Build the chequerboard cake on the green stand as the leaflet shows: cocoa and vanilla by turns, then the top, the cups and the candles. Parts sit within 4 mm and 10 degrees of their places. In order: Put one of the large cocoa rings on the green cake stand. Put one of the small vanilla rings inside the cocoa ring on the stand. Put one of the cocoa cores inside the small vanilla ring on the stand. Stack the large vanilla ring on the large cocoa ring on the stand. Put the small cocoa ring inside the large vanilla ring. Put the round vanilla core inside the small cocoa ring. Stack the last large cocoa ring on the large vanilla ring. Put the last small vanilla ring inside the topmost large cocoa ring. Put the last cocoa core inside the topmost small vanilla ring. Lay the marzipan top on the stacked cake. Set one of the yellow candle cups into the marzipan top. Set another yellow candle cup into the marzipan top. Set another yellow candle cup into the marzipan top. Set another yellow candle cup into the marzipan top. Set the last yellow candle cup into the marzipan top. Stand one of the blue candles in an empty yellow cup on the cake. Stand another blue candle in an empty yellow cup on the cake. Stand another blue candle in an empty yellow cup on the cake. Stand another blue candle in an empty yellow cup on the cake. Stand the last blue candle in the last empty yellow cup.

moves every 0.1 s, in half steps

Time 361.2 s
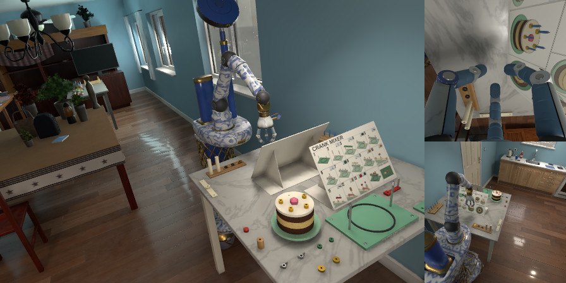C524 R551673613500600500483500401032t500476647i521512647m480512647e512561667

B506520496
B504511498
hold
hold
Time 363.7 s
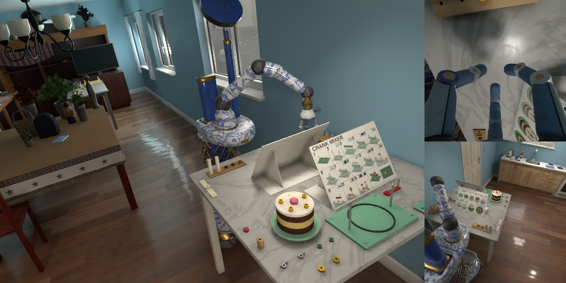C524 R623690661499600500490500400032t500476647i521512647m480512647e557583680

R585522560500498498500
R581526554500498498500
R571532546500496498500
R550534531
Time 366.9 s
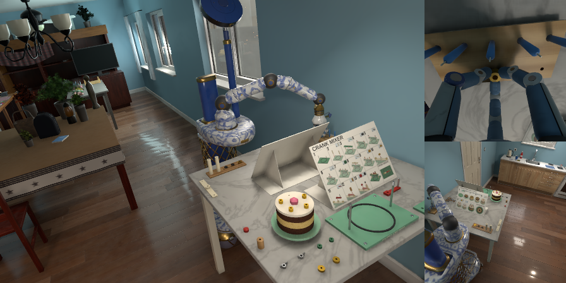C524 R644708677500600500493500400013t500485646i512507646m488507645e573607686

R490466495m509495495
R465462480500496500500t500507497
R438462465
R417466454500494500500
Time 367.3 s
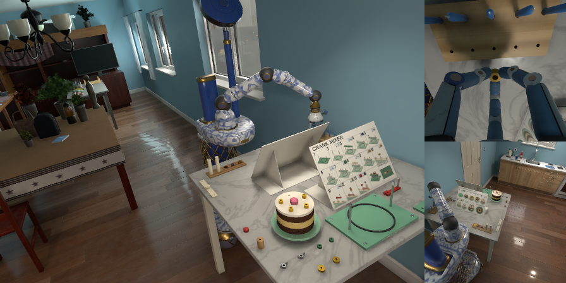C524 R635700671501600500495500400013t500485646i512507646m488506645e568596684

R409472449500494502500
R405476447500494502500
R403476447500494502500
R401476445500494502500
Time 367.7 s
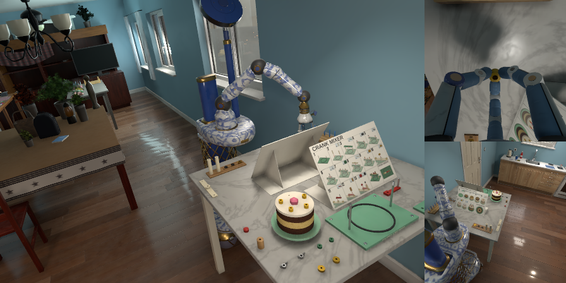C524 R614694659501600500500500400013t500485646i512507646m488506645e555581678

R403478445500494502500
R403478445502494502500
R403478447502494502500
R403478447500494502500
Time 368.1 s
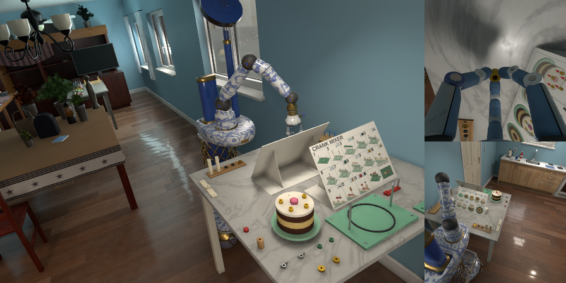C524 R593690647501600500505500400013t500485646i512507646m488506645e542571673

R403478447500494502500
R403478445500494502500
R403478445500494502500
R405478447500492502500
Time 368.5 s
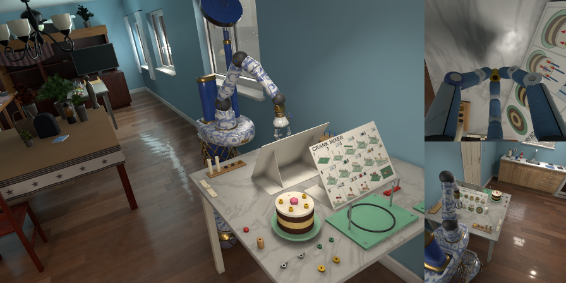C524 R573685635501600500510500400013t500485646i512507646m488506645e529564670

R403478445500492502500
R403478445500494502500i490493495m509496496
R403478447500494502500
R403478447500494502500
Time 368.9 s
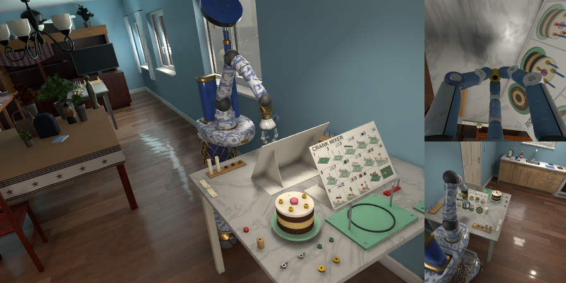C524 R552680623501600501515501401013t500485646i512507646m488507646e517560669

R405478447498494502500
R403478447498494502500
R403478447500494502500
R409480449500494502500
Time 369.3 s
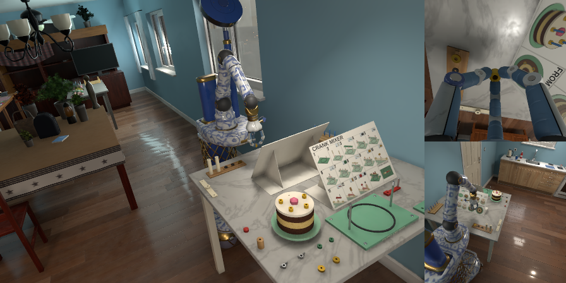C524 R531675611501600501520500402013t500485646i512507646m488507646e508559668

R415482452500496502500
R434486465500496502500
R455490476
R477494487
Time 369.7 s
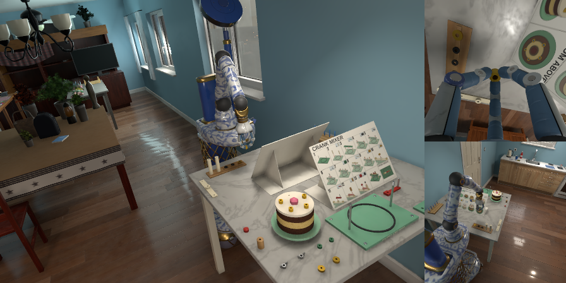C524 R518673604500600501522501403013t500485646i512507646m488507646e503559666

hold
hold
hold
hold
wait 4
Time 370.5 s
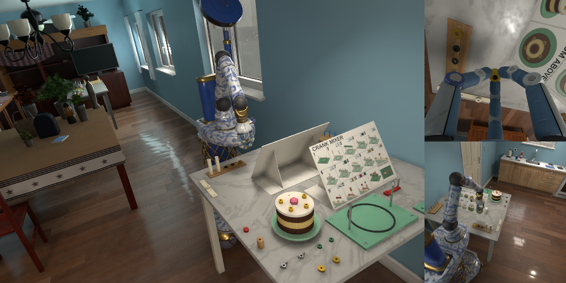C524 R518673604500600501522501402013t500485646i513507646m488507646e503559665

B500499500
B499494500
R500500500 B498488500
B498481500
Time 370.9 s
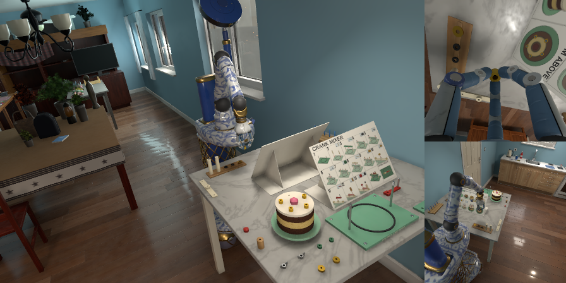C524 R516673603500600501522501402013t500485646i513507646m488507646e501559665

B497475500
B496469501
B495464501
B494459500
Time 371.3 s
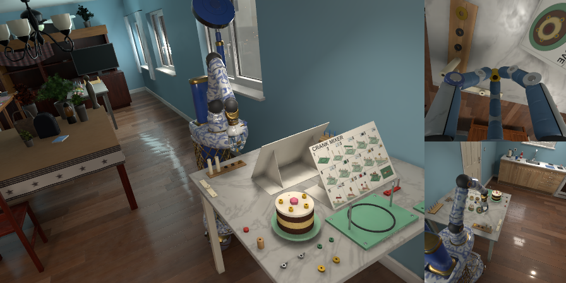C524 R504673599500600501522501403013t500485646i513507646m488507646e488559660

Ri489494494m508495496 B494455500
B494452501
B493449501
B493447500
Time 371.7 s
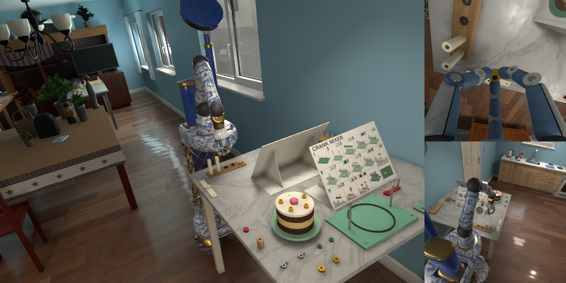C524 R484673593500600501522501403013t500485646i512507646m488506646e468559654

B493445500
B493446501
B493447501
B493448500
